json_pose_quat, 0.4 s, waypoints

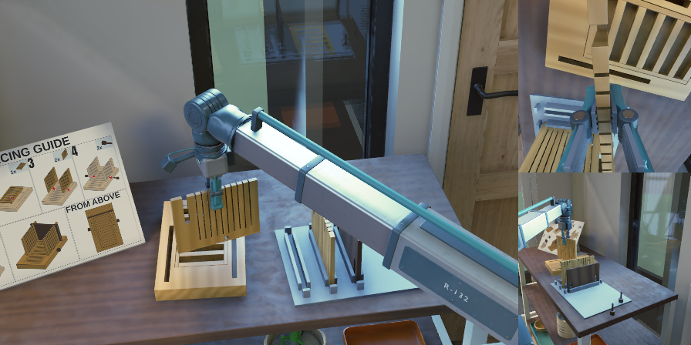R 574 -578 189, 0 0 -100, 23 -97 0, 9. Base. Camera 591 770 1208, -7 -81 -58, -99 12 -4
{"arm": {"position": [0.574, -0.578, 0.189], "rotation": [0.000, 0.993, 0.116, 0.000], "gripper": 0.009}, "base": [0.000, 0.000, 0.000]}

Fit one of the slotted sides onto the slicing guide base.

{"arm": {"position": [0.644, -0.591, 0.185], "rotation": [0.003, 0.884, 0.467, 0.002], "gripper": 0.000}}
